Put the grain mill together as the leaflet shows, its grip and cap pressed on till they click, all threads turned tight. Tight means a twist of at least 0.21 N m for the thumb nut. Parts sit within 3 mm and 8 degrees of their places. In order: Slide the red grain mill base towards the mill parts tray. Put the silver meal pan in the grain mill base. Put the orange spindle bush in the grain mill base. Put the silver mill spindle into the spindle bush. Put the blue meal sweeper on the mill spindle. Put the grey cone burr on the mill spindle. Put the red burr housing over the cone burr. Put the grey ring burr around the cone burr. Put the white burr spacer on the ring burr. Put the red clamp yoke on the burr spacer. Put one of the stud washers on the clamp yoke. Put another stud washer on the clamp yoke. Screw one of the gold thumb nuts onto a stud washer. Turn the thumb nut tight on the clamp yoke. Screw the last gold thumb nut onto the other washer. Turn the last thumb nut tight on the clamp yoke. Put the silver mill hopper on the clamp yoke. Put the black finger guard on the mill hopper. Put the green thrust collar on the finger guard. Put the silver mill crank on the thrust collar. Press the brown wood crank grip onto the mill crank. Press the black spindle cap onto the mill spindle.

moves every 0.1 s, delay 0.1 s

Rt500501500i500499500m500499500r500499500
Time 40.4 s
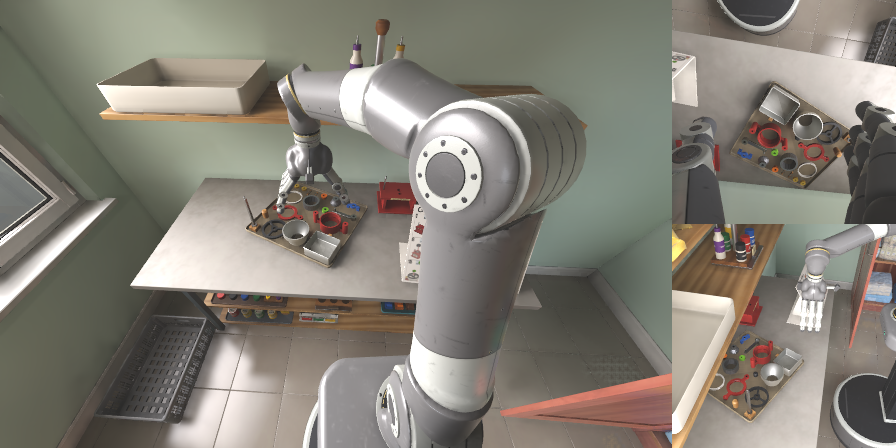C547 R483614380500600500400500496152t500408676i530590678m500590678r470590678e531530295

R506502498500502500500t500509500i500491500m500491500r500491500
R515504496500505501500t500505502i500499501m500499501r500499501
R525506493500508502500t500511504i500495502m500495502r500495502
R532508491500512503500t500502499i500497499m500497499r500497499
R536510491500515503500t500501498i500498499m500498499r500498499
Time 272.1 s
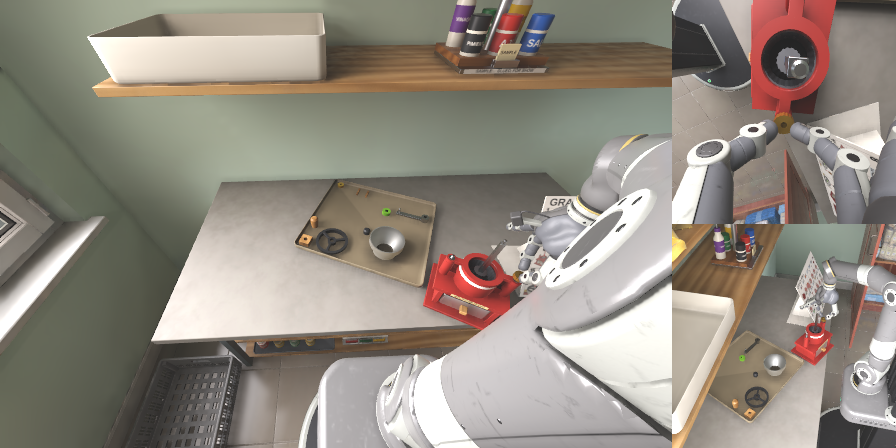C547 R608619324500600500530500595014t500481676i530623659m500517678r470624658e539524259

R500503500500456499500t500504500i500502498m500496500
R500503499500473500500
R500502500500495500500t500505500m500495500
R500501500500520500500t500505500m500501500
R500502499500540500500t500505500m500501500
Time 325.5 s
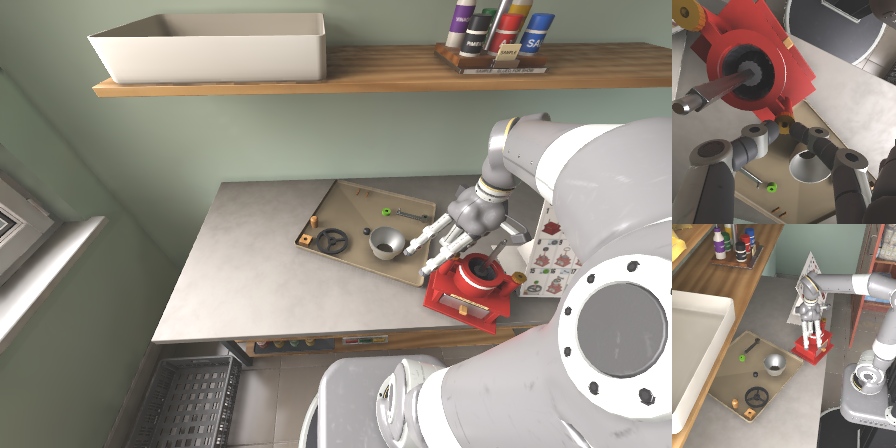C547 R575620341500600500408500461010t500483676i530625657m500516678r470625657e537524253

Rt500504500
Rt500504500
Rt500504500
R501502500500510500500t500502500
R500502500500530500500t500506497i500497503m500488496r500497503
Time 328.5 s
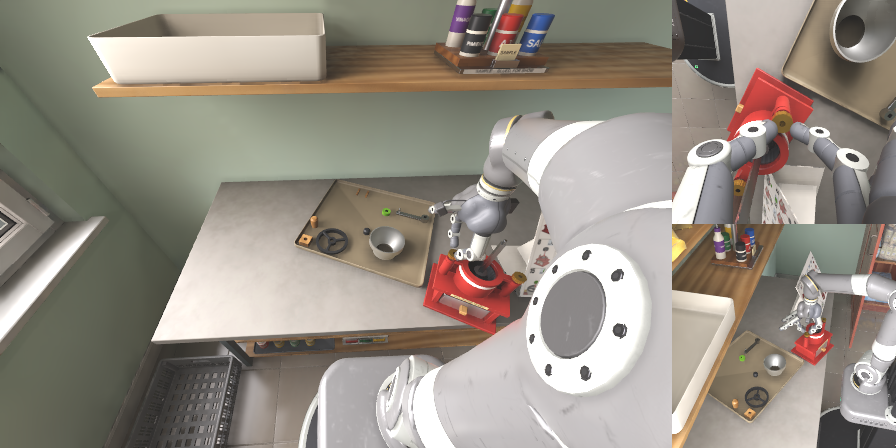C547 R575620341500600501488499599014t500480676i530623659m500517678r470623658e534524255

R500500500499452499500
R500500500500452499500i500504496
R500500499500451500500
R500500500500451500500
R500500500500451500500
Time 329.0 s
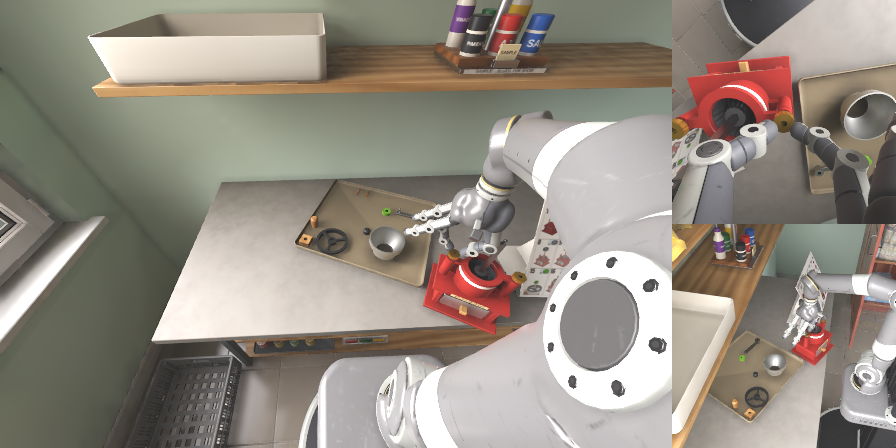C547 R575620341500600500412500548014t500481676i530622660m500517678r470623659e535524254

R500501500500451500500
R500502500499451500500
R500503500499456500500t500505500i500503497m500495500r500502498
R500503500500474500500
R501502500500497500500t500505500m500499500
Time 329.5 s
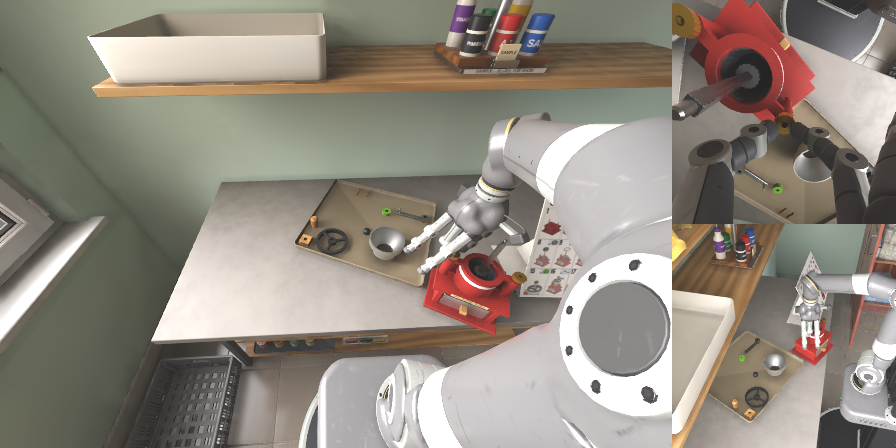C547 R575620341500600500407500463011t500482676i530622660m500517678r470622659e537524253

R502502500500523500500t500505500i500503497
R502502500500542500500t500505500
R500502500500549499500t500505500
R500502501500551499500t500502499m500495498
R500502500500551500500t500510495i500501499m500481492r500499500
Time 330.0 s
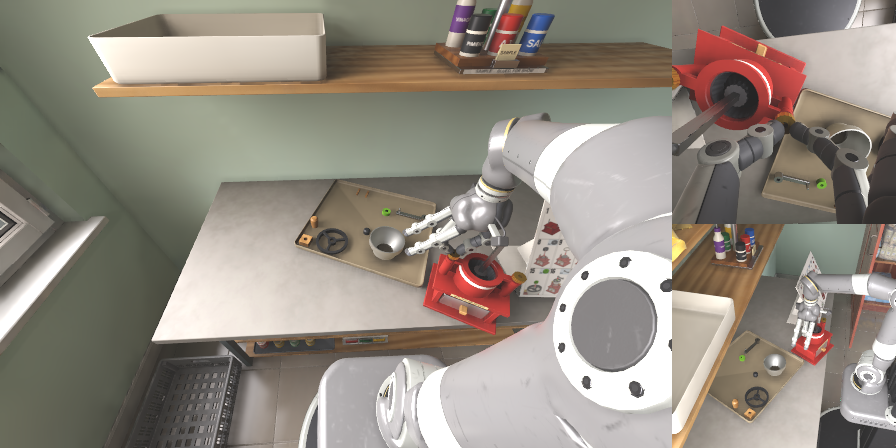C547 R575620341501600500402501521005t500489676i530621661m500517678r470622660e537524254

R500502500501551500500t500517491i500498502m500470486r500496503
R500502500501550500500t500521489i500494505m500465482r500493506
R500502500500550501500i500493506r500494505
R499502500500550501500i500492506r500495503
R499502500500551500500i500494504r500496503
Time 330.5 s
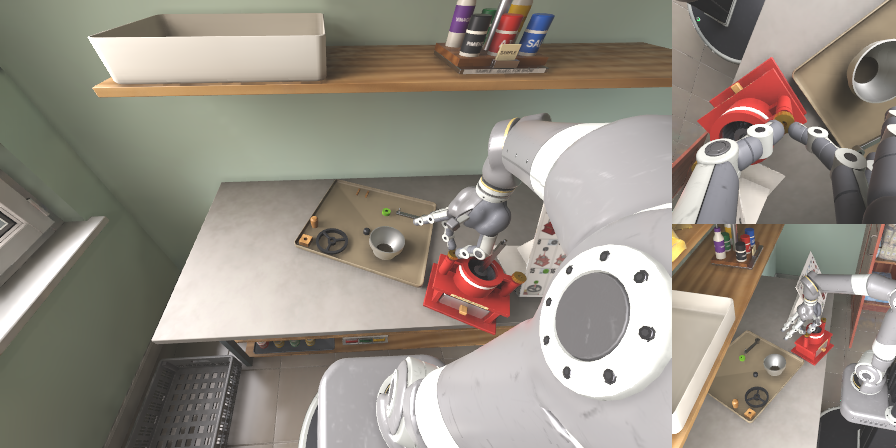C547 R575621341500600500461500592004t500488676i530614666m500515678r470613667e535524255

R499502500500551500500i500495503r500497502
R499502501501550500500i500496503
R499502501501550500500i500494503
R499502502501550501500
R499502502501550501500i500499500r500499501e494500503
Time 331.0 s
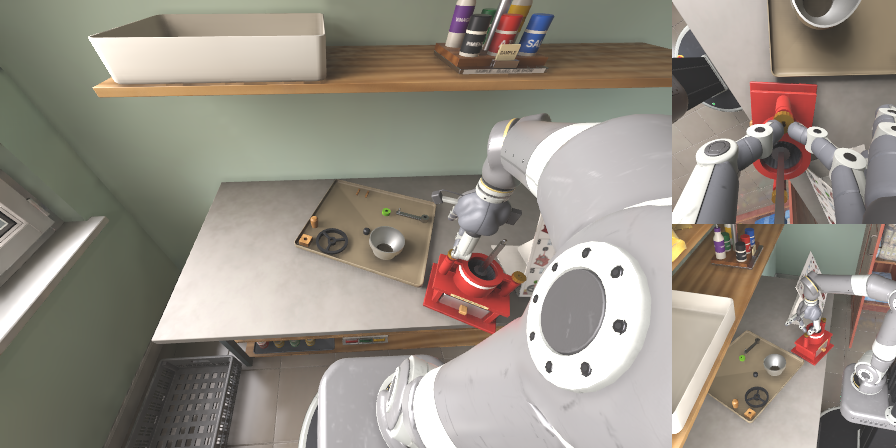C547 R575621341501600500552500585004t500487676i530606672m500515678r470608670e534524255

R498502502501547500500i500506496m500467482
R498501503501530500500t500516492i500515490m500475487r500503498
R499499503501507500500t500503497i500519487m500490495r500510492
R499498504500482500500t500494500m500501500r500510492
R499497504500462500500t500493500m500503500r500515487
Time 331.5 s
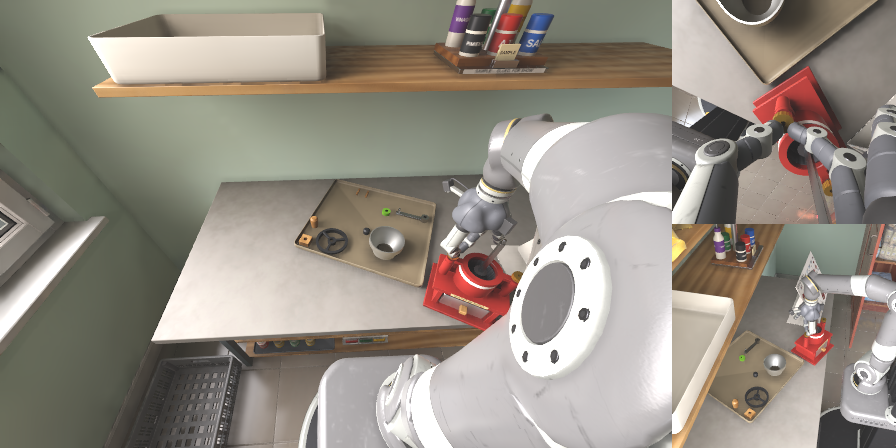C547 R575621340500600500586500552004t500487676i530612667m500514678r470611668e532524256

R499497502501454500500t500493501i500505496r500515488
R500499499501452500500t500496500i500505495
R500500499500451500500t500499500i500505495m500501500
R500500500499451500500r500504496
R500500501500451500500
